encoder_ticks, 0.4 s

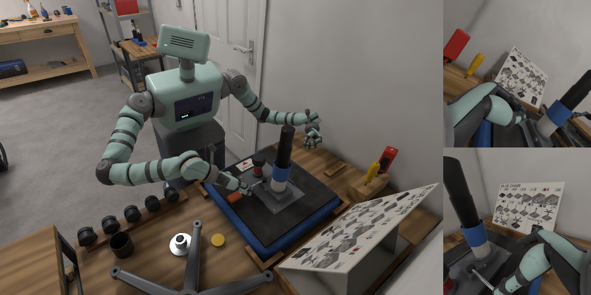R joints 74 54 -46 103 94 -57 76, 579 -24 220, -24 67 -70, 96 27 -7, 81, tips 13 -9 104, 18 86 105, 3 88 106. L joints 14 36 30 98 130 -75 43, 515 360 187, 16 -98 -9, -99 -17 0, 0, tips 12 -34 104, 18 -42 105, 4 -41 105. Torso joints 119. Base. Camera 1040 -335 839, -68 36 -64, 49 87 -3
2894,2661,1521,3224,3119,1397,2912,81,13,-9,104,18,86,105,3,88,106,2209,2457,2394,3166,3524,1200,2535,0,12,-34,104,18,-42,105,4,-41,105,119,0,0,2048

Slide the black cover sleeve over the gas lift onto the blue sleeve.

2741,2828,1595,3318,3189,1465,2803,80,13,-10,104,18,88,105,3,88,106,2210,2456,2393,3166,3524,1200,2535,0,13,-37,103,17,-40,104,3,-40,105,119,0,0,2048
